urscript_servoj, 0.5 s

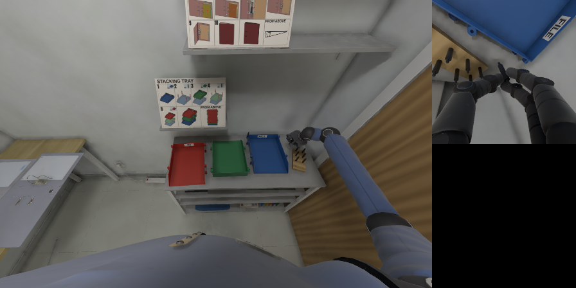R joints 27 40 -23 86 -52 -52 37, 906 -456 153, 53 -8 -85, 68 63 36, 0, tips 0 -12 176, 15 13 178, -15 3 175. Torso joints 930. Base. Camera 132 3 980, 62 10 -78, 15 -99 -1
servoj([0.4652, 0.6948, -0.4087, 1.4966, -0.9155, -0.9111, 0.6502])
rq_move(255)
set_thumb([0.000, -0.012, 0.176])
set_index([0.015, 0.013, 0.178])
set_middle([-0.015, 0.003, 0.175])
set_torso([0.930])
set_base([0.000, 0.000, 0.0000])

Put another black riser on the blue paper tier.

servoj([0.6388, 0.5675, -0.5139, 1.2339, -0.7706, -0.8918, 0.4904])
set_thumb([0.000, -0.003, 0.172])
set_index([0.015, 0.001, 0.173])
set_middle([-0.015, 0.002, 0.174])
set_base([0.000, 0.000, 0.0002])
